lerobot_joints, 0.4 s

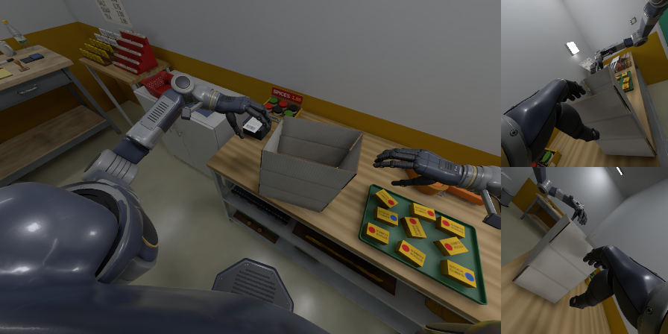R joints 72 63 -68 70 128 -86 -88, 495 -296 228, 25 52 -81, 13 81 57, 83, tips 15 -2 124, 21 95 126, 4 96 125, -12 96 122, -28 97 106. L joints 53 66 -66 78 128 -77 -63, 501 134 284, -1 -59 -81, -14 80 -58, 83, tips 15 2 125, 21 -96 125, 4 -96 125, -13 -97 122, -27 -97 106. Torso joints 652. Base. Head 17 54. Camera 103 21 654, 56 17 -81, 30 -96 0
{"right_j1.pos": 71.6, "right_j2.pos": 63.0, "right_j3.pos": -68.4, "right_j4.pos": 69.7, "right_j5.pos": 127.9, "right_j6.pos": -85.6, "right_j7.pos": -87.8, "right_grip.pos": 86, "right_thumb_x.pos": 14.7, "right_thumb_y.pos": -2.2, "right_thumb_z.pos": 124.4, "right_index_x.pos": 21.5, "right_index_y.pos": 95.3, "right_index_z.pos": 125.7, "right_middle_x.pos": 4.0, "right_middle_y.pos": 95.7, "right_middle_z.pos": 125.4, "right_ring_x.pos": -12.5, "right_ring_y.pos": 96.2, "right_ring_z.pos": 121.7, "right_little_x.pos": -27.6, "right_little_y.pos": 96.6, "right_little_z.pos": 106.3, "left_j1.pos": 53.4, "left_j2.pos": 66.0, "left_j3.pos": -66.1, "left_j4.pos": 77.6, "left_j5.pos": 127.7, "left_j6.pos": -76.9, "left_j7.pos": -63.3, "left_grip.pos": 87, "left_thumb_x.pos": 15.0, "left_thumb_y.pos": 2.1, "left_thumb_z.pos": 124.6, "left_index_x.pos": 21.4, "left_index_y.pos": -96.1, "left_index_z.pos": 125.3, "left_middle_x.pos": 4.2, "left_middle_y.pos": -96.2, "left_middle_z.pos": 125.4, "left_ring_x.pos": -12.5, "left_ring_y.pos": -96.6, "left_ring_z.pos": 121.9, "left_little_x.pos": -27.4, "left_little_y.pos": -96.9, "left_little_z.pos": 106.0, "t1.pos": 652.5, "forward.pos": 0.0, "left.pos": 0.0, "turn_left.pos": 0.0, "pan.pos": 17.2, "tilt.pos": 54.2}

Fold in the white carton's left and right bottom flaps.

{"right_j1.pos": 71.5, "right_j2.pos": 61.1, "right_j3.pos": -69.5, "right_j4.pos": 69.5, "right_j5.pos": 126.8, "right_j6.pos": -84.7, "right_j7.pos": -89.5, "right_grip.pos": 86, "right_thumb_x.pos": 14.8, "right_thumb_y.pos": -2.5, "right_thumb_z.pos": 124.4, "right_index_x.pos": 21.4, "right_index_y.pos": 95.5, "right_index_z.pos": 125.7, "right_middle_x.pos": 4.1, "right_middle_y.pos": 95.7, "right_middle_z.pos": 125.3, "right_ring_x.pos": -12.4, "right_ring_y.pos": 96.4, "right_ring_z.pos": 121.7, "right_little_x.pos": -27.5, "right_little_y.pos": 97.0, "right_little_z.pos": 106.6, "left_j1.pos": 58.4, "left_j2.pos": 56.5, "left_j3.pos": -68.7, "left_j4.pos": 77.9, "left_j5.pos": 119.7, "left_j6.pos": -73.4, "left_j7.pos": -80.6, "left_grip.pos": 87, "left_thumb_x.pos": 15.0, "left_thumb_y.pos": 2.0, "left_thumb_z.pos": 124.6, "left_index_x.pos": 21.4, "left_index_y.pos": -96.2, "left_index_z.pos": 125.2, "left_middle_x.pos": 4.3, "left_middle_y.pos": -96.4, "left_middle_z.pos": 125.3, "left_ring_x.pos": -12.5, "left_ring_y.pos": -96.7, "left_ring_z.pos": 121.9, "left_little_x.pos": -27.3, "left_little_y.pos": -96.6, "left_little_z.pos": 106.7, "t1.pos": 653.4, "forward.pos": 0.0, "left.pos": 0.0, "turn_left.pos": 0.0, "pan.pos": 17.2, "tilt.pos": 54.1}
